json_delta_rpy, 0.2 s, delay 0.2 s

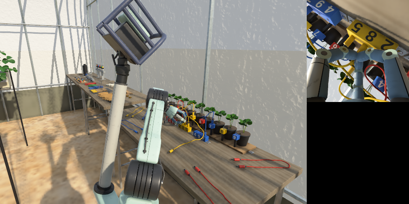R 515 398 59, 64 -50 -59, 43 86 -27, 0, tips 0 -9 132, 4 3 130, -7 6 135. Base. Camera -275 -479 561, 50 81 -30, 85 -52 -1

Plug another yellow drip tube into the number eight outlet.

{"arm": {"position": {"x": 0.0, "y": 0.0, "z": 7.9}, "grip": 0.12}}
